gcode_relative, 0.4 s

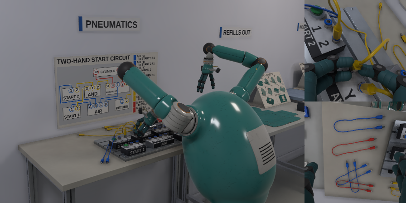R 319 -376 1109, 0 0 -100, 0 100 0, 126, tips 0 -75 146, 12 74 147, -12 74 147. L 458 98 916, 62 35 -70, 70 -65 29, 6, tips 0 12 128, 12 -10 130, -12 -12 128. Base. Camera -709 1297 1489, 64 -73 -24, -75 -66 2

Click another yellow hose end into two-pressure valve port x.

T2 G91 G1 X0.6 Y-0.2 Z8.9 A0.0 B0.0 C0.0 S0.0
T2 M100 (thumb) 0.0 -0.8 -1.1
T2 M100 (index) 0.0 1.4 -1.1
T2 M100 (middle) 0.0 1.1 -0.9
